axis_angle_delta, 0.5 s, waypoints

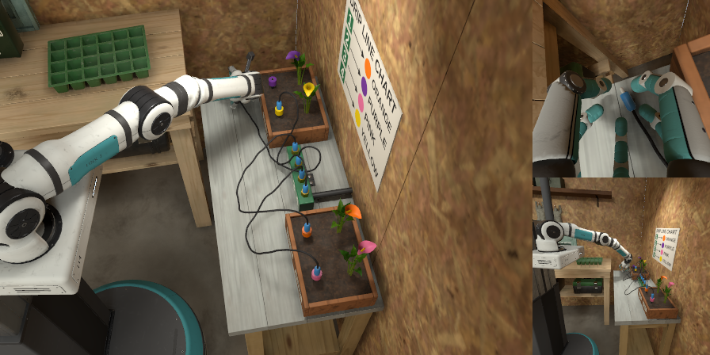R 451 703 50, -24 64 -73, 32 -66 -68, 51, tips 0 -33 147, 32 -11 147, 20 27 147, -20 27 147, -32 -10 147. Base. Camera 573 -483 1342, -1 54 -84, 100 0 -2

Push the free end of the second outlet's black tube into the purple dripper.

position: -0.6 1.2 -2.4; rotation: 0.34 -0.45 -0.82 0.8; gripper: 3.6; thumb: 0.0 0.9 0.0; index: -0.9 0.3 0.0; middle: -0.5 -0.8 0.0; ring: 0.6 -0.8 0.0; little: 0.9 0.3 0.0
base: 0.0 0.0 0.0
